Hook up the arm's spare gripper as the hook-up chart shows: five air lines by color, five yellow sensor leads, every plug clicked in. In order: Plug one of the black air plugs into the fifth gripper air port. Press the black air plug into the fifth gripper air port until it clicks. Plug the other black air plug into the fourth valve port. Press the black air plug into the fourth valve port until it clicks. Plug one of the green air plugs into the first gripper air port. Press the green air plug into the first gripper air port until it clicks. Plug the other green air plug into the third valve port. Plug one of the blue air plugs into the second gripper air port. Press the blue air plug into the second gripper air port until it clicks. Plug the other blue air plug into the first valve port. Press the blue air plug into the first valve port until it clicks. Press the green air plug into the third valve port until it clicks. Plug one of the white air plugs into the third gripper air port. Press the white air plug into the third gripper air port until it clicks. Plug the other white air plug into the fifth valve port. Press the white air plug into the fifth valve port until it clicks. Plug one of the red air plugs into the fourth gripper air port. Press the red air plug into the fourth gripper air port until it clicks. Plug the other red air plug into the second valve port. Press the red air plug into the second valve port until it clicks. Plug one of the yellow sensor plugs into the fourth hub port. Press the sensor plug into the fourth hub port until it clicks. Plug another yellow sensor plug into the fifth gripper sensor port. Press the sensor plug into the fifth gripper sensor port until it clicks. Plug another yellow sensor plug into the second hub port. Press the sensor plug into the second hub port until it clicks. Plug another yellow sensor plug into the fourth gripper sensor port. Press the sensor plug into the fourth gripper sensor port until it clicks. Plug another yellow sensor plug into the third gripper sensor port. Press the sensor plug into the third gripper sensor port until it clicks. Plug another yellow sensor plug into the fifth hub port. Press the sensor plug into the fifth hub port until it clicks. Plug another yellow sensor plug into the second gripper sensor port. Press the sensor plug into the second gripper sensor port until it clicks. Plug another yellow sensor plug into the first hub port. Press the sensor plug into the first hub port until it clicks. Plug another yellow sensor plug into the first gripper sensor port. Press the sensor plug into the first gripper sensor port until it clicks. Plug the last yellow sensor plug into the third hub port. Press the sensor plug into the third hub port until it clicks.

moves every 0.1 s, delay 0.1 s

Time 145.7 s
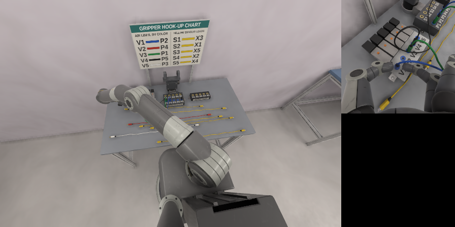C559 R428709409554573543566496425020t500477658i530625657m500520660r470625657e464609335

R486483488
R484476487
R485469487e499487497
R490465491500502500500e504485500
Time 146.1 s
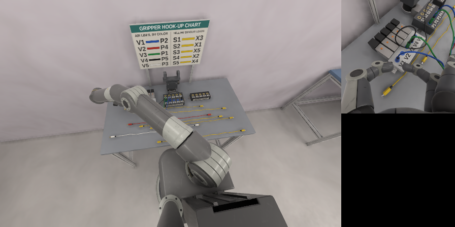C559 R422701403554573543566496425020t500477658i530625657m500520660r470625657e462606332

R498465496500504500500e503485500
R508471501500507500500e507490506
R517479505500511500500e512498512
R525494510500513499500e512509514
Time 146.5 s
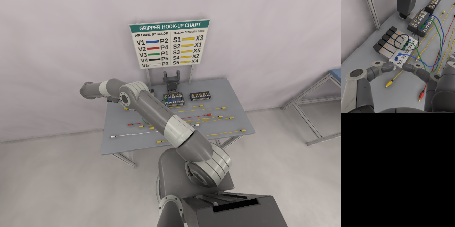C559 R421686401555573540562496421020t500477658i530625657m500520660r470625657e464599333

R528507512500513499500e513516515
R524520510500510499500e511521513
R519527508500506500500
R515530506500503500500
